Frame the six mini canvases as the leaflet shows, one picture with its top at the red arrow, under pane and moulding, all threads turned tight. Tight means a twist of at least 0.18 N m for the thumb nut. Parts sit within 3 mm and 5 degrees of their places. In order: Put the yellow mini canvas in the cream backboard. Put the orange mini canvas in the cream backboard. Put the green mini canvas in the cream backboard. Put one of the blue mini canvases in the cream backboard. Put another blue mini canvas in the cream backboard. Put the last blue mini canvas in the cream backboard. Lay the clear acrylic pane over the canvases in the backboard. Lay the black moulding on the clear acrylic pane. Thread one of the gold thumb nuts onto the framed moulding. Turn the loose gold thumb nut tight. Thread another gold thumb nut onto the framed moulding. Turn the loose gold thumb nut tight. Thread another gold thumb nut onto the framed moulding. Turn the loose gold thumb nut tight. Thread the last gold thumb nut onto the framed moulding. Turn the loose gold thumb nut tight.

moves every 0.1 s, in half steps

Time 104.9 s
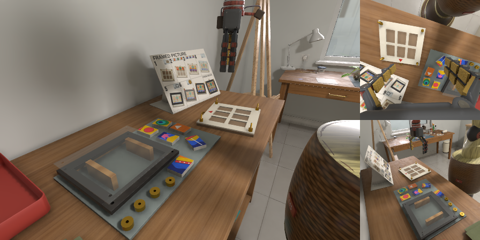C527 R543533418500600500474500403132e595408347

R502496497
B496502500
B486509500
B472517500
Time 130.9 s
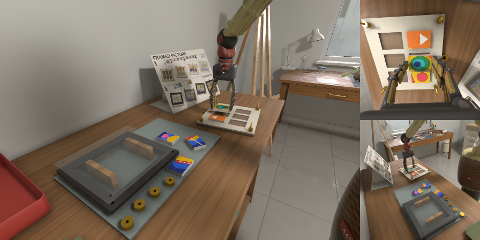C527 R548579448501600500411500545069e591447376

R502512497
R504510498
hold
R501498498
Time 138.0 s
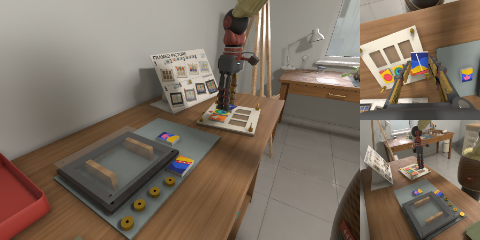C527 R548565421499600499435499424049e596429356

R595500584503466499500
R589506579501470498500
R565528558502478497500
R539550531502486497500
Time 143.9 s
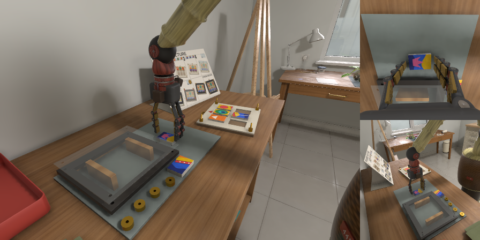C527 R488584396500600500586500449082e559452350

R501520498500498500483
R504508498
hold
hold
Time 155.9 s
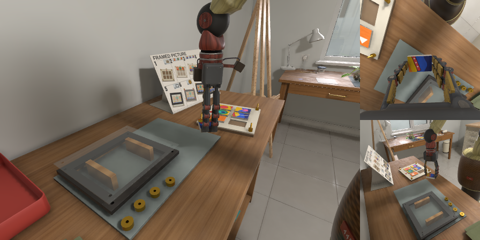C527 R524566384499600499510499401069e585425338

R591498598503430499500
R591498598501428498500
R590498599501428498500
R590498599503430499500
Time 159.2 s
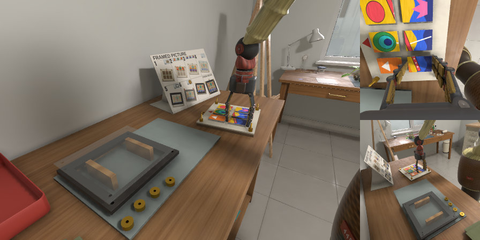C527 R560586424500600500589500455073e596438366

R499470497
R494448494503500502500
R488432482505498503500
R474422463512498508460
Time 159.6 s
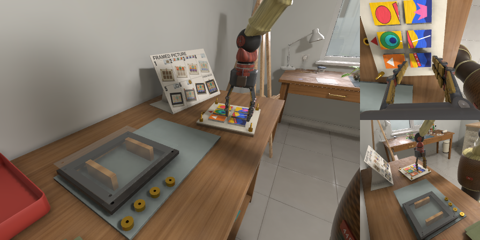C527 R559578423499600502590502456073e598432360

R453422441520496513460
R436432420527494521460
R423446407528492526500
R419460402528492531500e514460415
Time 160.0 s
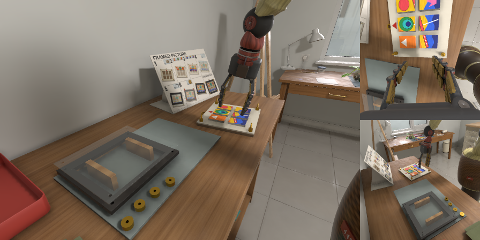C527 R547564408486597519590521461071e602421341

R416470402527490535460e511472423
R416476400524490540460e509484433
R415486397521492541460e504496445
R412488395520496542464e484506456
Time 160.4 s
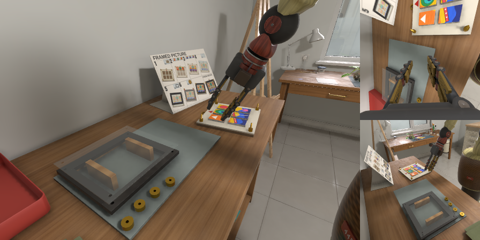C527 R530560389460585534583549472040e604416327

R405494390519500544500
R408500390516504544500
R415506394515506546500
R415512397514506548500
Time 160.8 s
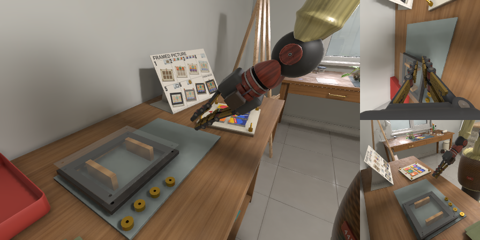C527 R512560367439565545563574478012e595421318

R416520400512504547500
R421530406510504546500
R428538413510504543500
R443546428507502536500
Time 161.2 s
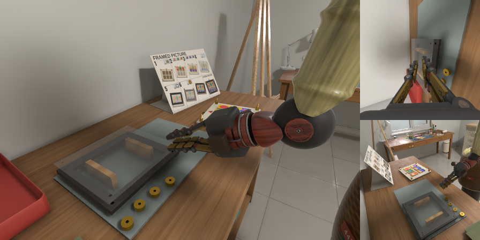C527 R495565348425540553537591483012e575437309

R457550442505502528500
R473550462504500519500
R484548477503500514500
R492534490
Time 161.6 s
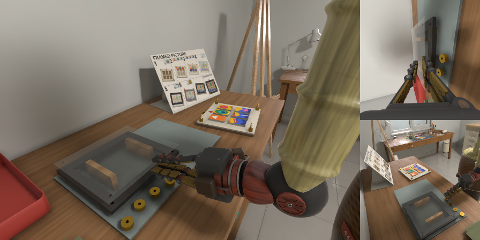C527 R488575339421527555522596485012e562455301

R499516497
hold
R503498502
hold
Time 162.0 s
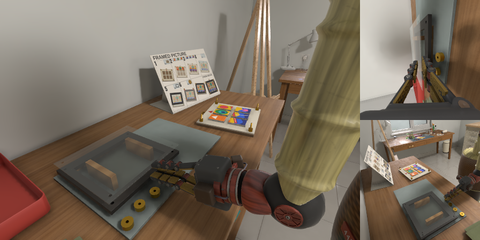C527 R488578338420526554521597485012e561457301

hold
hold
R501498503
R499498504
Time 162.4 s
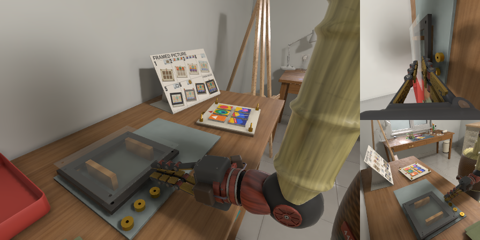C527 R487578338420526554522597485012e561457301

hold
hold
hold
R501502503508500513500
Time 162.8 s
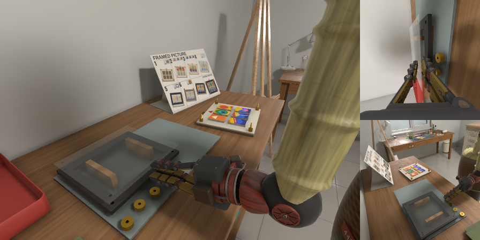C527 R487578339420525554521597486012e561458301

R497508508516498526500
R492516512518498527500
R484510516516498523500
R482502517509500516500
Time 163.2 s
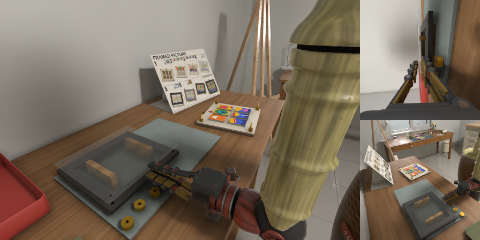C527 R484581341417505556505600497012e554472302

R480498518504500508500
R479496517502500504500
R482498517502500504500
hold
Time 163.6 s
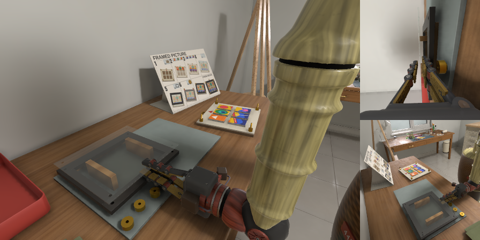C527 R480581344417502556501600499012e552477305

R498496503
hold
R502496501500500500487
hold
hold
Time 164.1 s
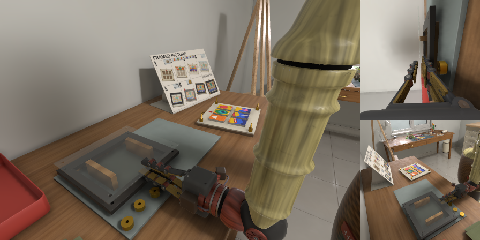C527 R479581344417501556501600499012e552477305

hold
hold
hold
hold
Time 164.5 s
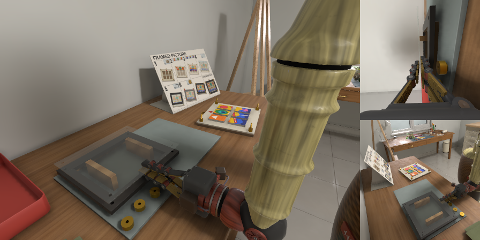C527 R479581344417502556501600499003e552477305

hold
hold
hold
R503488499
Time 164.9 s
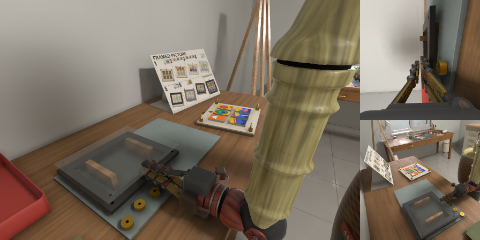C527 R479581344417502556501600499002e552477305

R503470499
R508452506500498500500
R518442517
R540448534500500500500
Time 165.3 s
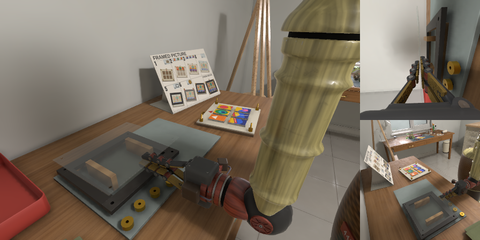C527 R481574345416503555503600498002e556469307

R564460555500500500500
R582472572498498499500
R590476580498498499500
R590478580498498499500
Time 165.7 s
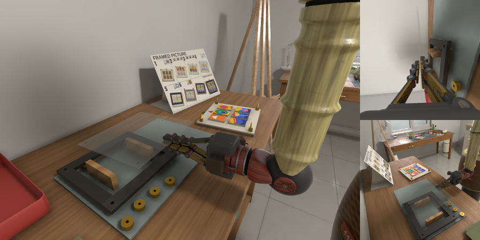C527 R495567358415506553505600497002e565460319

R593480577
R590480578500500500500
R590480578499500497500
R592482579499500497500
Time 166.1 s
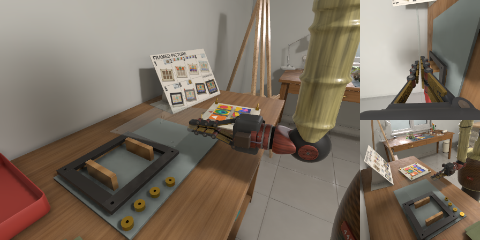C527 R514564373414509551507600496002e578455336

R592484579498500499500
R590486578498500499500
R588488577498500499500
R588490574500500500500
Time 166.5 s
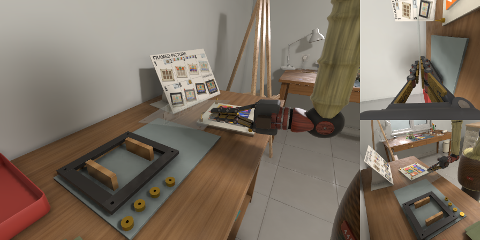C527 R532562389414512549510599494002e596450352

R588492574501500498500
R588494574499500497500
R586496573499498497500
R587498571498498499500
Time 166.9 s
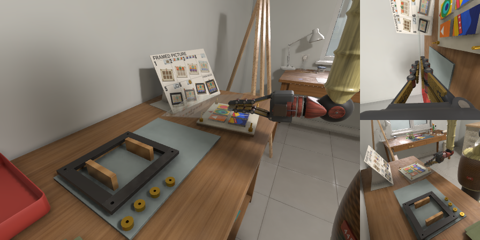C527 R550562405413514547513599493002e615449362

R586498573498500499500
R587500571499500497500
R586500573499500497500
R584500572
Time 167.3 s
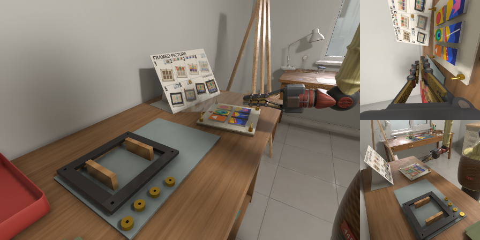C527 R568563420412517544515599492002e630449368

R581500567498500499500
R562504551
R539506531501500498500
R518510512
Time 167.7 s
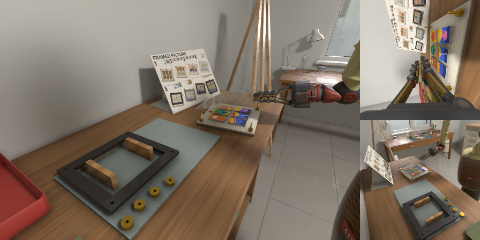C527 R581564431412519543517598491002e640451372

R508508506
R504510501
R503510499
R503506499
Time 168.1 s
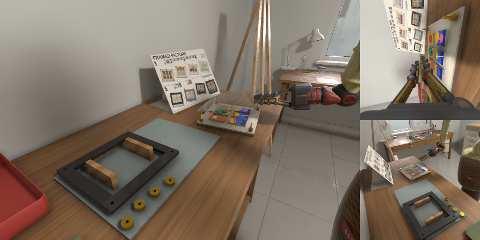C527 R582567432412519544517598491002e641454374

R502502497
hold
hold
hold
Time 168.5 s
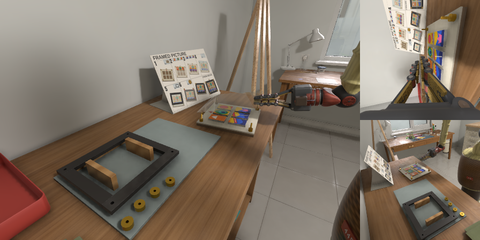C527 R582568432412519544517598491002e641454374

R501496498501500503500
hold
R501502498503500502500
R502506497
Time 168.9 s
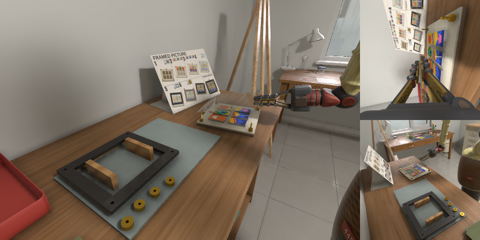C527 R582569432412519544517598492002e641455374

R502508497
R501506498
R501504498
R501504498
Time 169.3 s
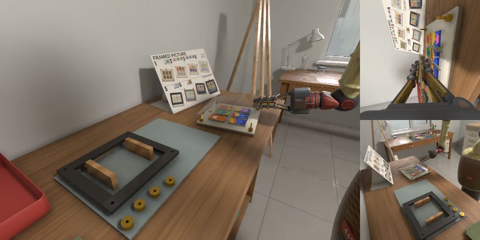C527 R582571432412519544517598492002e641457376

R502504497
R502506497
R502506497
R501506498
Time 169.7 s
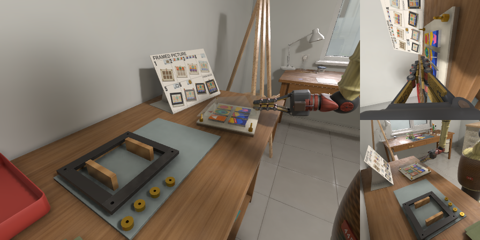C527 R582573432412519544517598492002e641459377

R501508498
R501512498
R502512497
R502510497
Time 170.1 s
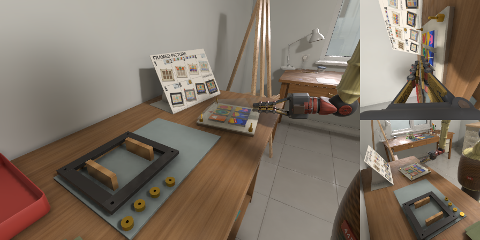C527 R582576432412519544517598492002e641462378

R501504498
hold
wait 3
R502496497
R502496494500500500500
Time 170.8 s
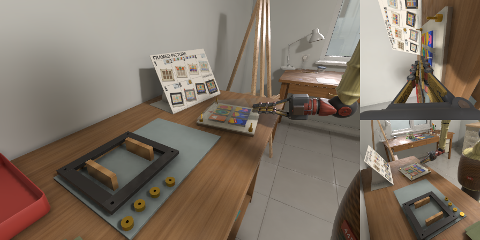C527 R582577432412518544517598492002e641463379

hold
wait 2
R501496498500500500510
R501496498500500500509
hold
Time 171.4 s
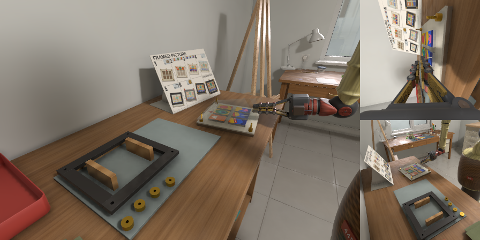C527 R582577432412519544517598492002e641463378

hold
hold
hold
R502496497499500497500
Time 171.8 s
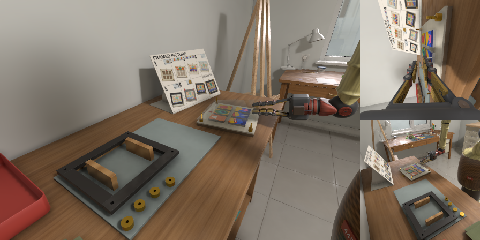C527 R582577432412519544517598492015e641463378

R505502496496500492500
R509508494493500486500
R509512494491500484500
R509512494493500486500
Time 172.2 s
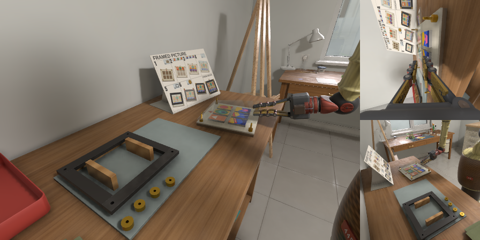C527 R583579431414527543525596488015e641459377

R506512494495500489500
R505510496497500493500
R505508496498500496500
R505506496498500496500
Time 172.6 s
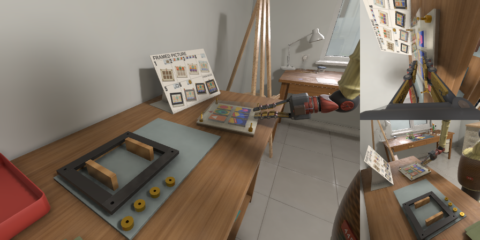C527 R584582431416533543530594486015e641458376

R502502497
hold
hold
hold
R508500496498500496500
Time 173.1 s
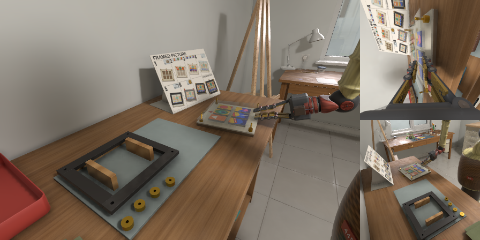C527 R584583431416534542531594485015e641458376

R513502492496500492500
R517502490495500489500
R518498488497500491500
R523492487497500493500
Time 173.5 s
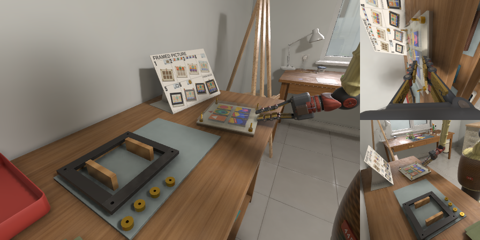C527 R587584429419541541537591482015e641455374

R526482486498500496500
R517466482497500498500
R500450478496504495529
R469438467492508490500
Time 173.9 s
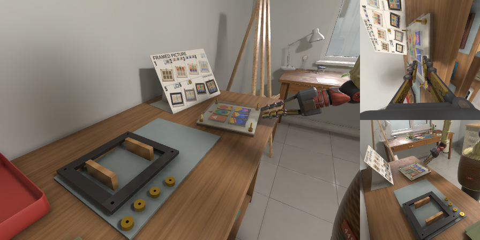C527 R590578426420544541539590480015e642448369

R440436452487512487500
R415442440482514483500
R403454432482518480500
R400464430480520479500
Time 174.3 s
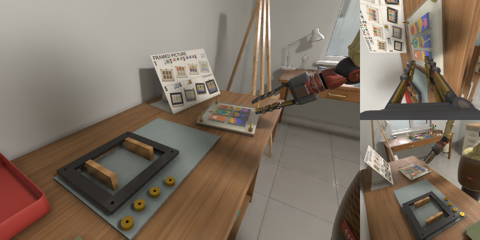C527 R574567415431557544546582466032e627430350

R402472427477520480500
R402476427477518480500
R401482428479518481500
R416486438482514483500
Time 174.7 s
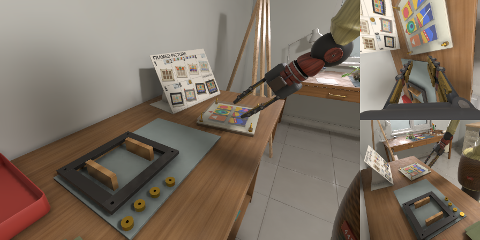C527 R554563401447573544551569448044e616421330

R436490452486510488500
R451494462490506491500
R453496466491506489500
R438494456486502488500
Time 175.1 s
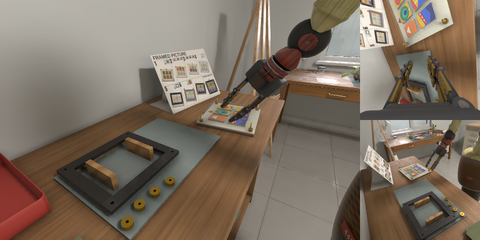C527 R542562392457580541552559439044e614421322

R414494435479496488500
R396498422475490483500
R386504418476484479500
R387506417477482477500
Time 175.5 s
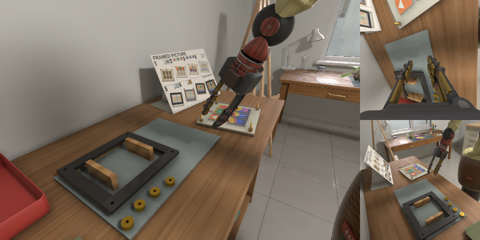C527 R522562379465590526562543434044e604421322

R392506417480482477500
R395508419481482478500
R394514421482484476500
R398520426484486474500
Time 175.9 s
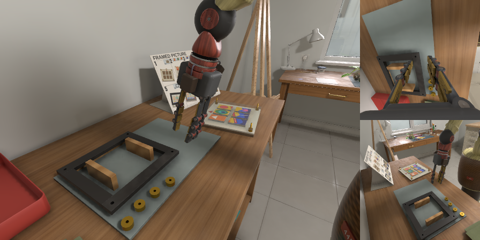C527 R500564362480597510575522438044e585426323

R401524433487488477500
R414530442490490479500
R430534450492492483500
R450536464495494487500
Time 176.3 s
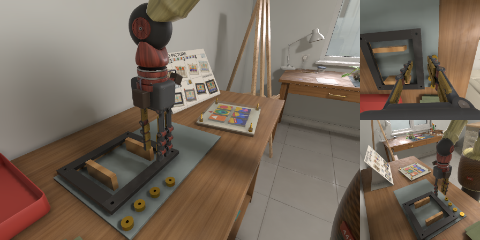C527 R482570349496600502582504442044e565438323

R467534478496496492500
R482526488
Re488536499
R502500501
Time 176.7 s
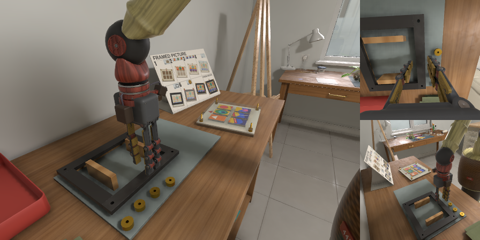C527 R477576345500600500583500444044e558444323

R503496502
R503498502500500500500
hold
hold
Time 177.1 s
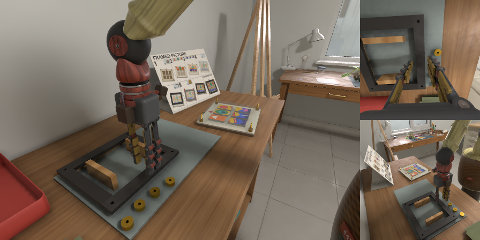C527 R477576345500600500583500444044e559445323

R502512501
R504528501
R506540499
R504536501500498500500
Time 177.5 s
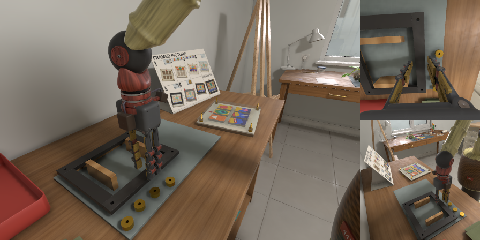C527 R477581345500600500583500444044e557448323

R506522499
hold
hold
R502496501499500502481
